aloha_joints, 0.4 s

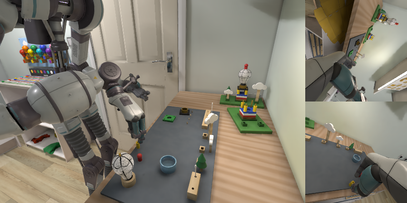R joints 16 47 -47 134 -3 -104 93, 423 -233 62, 4 -3 -100, 77 -64 5, 12, tips 21 35 153, 23 81 155, 8 54 92. L joints -33 19 0 119 128 -44 40, 319 127 146, 30 -72 62, -69 29 66, 119, tips 21 14 152, 30 -130 154, 6 -130 154. Torso joints 564. Base. Camera 632 -689 415, -26 88 -40, 96 25 -7
[-0.570, 0.332, -0.002, 2.075, 2.228, -0.760, 0.693, 1.00, 0.021, 0.014, 0.152, 0.030, -0.130, 0.154, 0.006, -0.130, 0.154, 0.288, 0.826, -0.826, 2.336, -0.048, -1.813, 1.621, 0.10, 0.021, 0.035, 0.153, 0.023, 0.081, 0.155, 0.008, 0.054, 0.092, 0.564, 0.000, 0.000, 0.000]

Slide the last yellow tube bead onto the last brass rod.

[-0.570, 0.332, -0.002, 2.075, 2.228, -0.760, 0.693, 1.00, 0.022, 0.014, 0.152, 0.030, -0.130, 0.154, 0.006, -0.130, 0.154, 0.260, 0.818, -0.843, 2.290, -0.091, -1.756, 1.638, 0.09, 0.021, 0.035, 0.153, 0.023, 0.081, 0.154, 0.008, 0.054, 0.093, 0.563, 0.000, 0.000, 0.000]
